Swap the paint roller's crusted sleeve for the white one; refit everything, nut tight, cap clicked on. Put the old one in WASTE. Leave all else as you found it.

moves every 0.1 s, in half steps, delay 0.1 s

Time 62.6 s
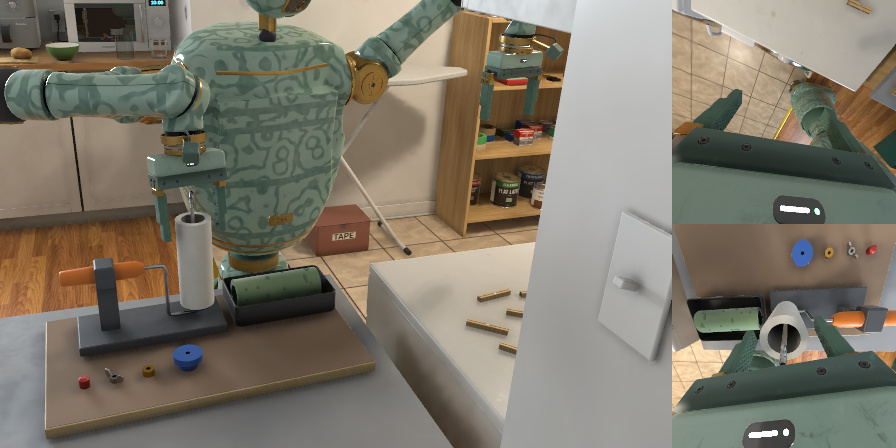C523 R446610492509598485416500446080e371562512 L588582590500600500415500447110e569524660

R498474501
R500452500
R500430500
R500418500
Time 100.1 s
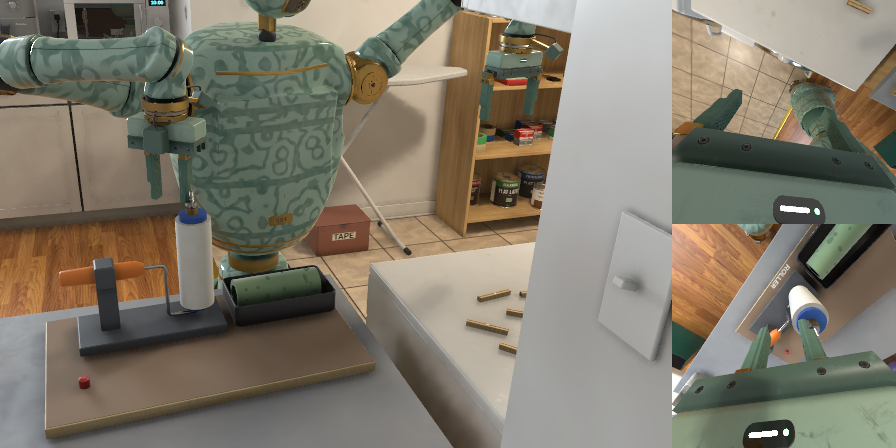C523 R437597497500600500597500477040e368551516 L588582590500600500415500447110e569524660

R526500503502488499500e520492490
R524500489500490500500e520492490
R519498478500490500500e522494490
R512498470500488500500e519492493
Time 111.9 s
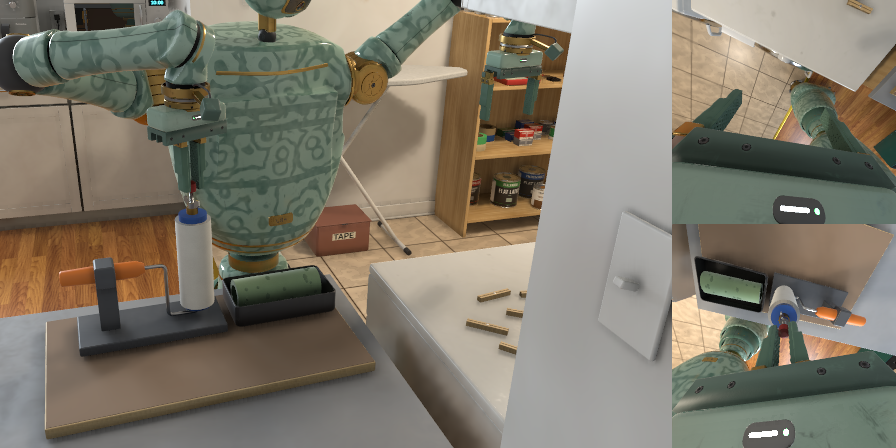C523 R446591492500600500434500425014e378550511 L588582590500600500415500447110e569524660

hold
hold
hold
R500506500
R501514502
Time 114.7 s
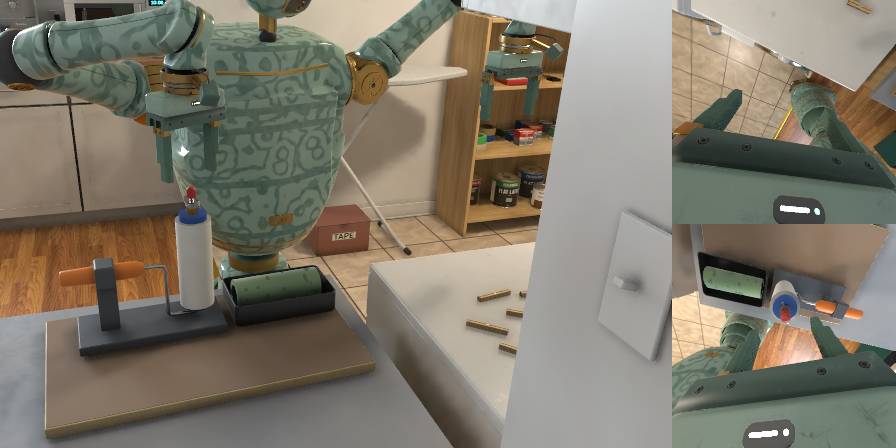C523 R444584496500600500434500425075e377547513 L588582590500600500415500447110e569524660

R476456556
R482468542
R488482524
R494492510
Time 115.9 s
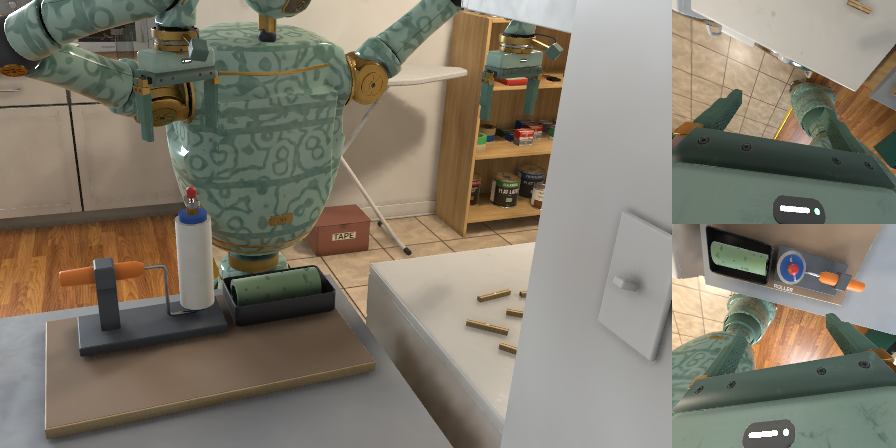C523 R439573508500600500434500425110e372543517 L588582590500600500415500447110e569524660

hold
hold
hold
hold
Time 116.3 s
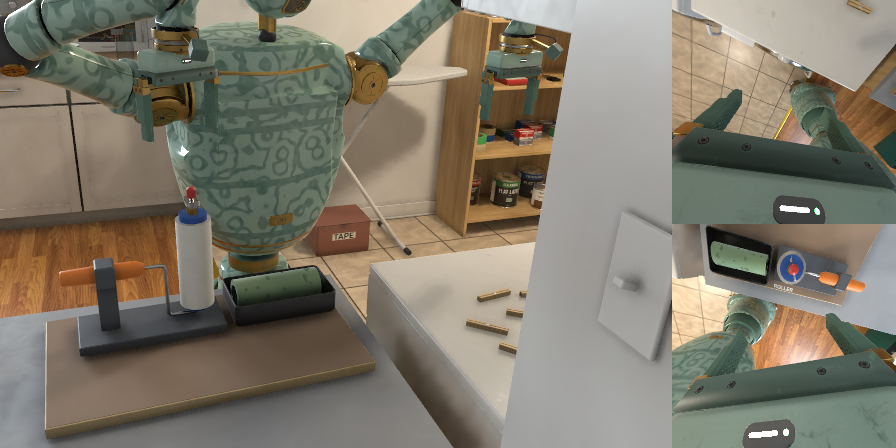C523 R439573508500600500434500425110e372543517 L588582590500600500415500447110e569524660

done
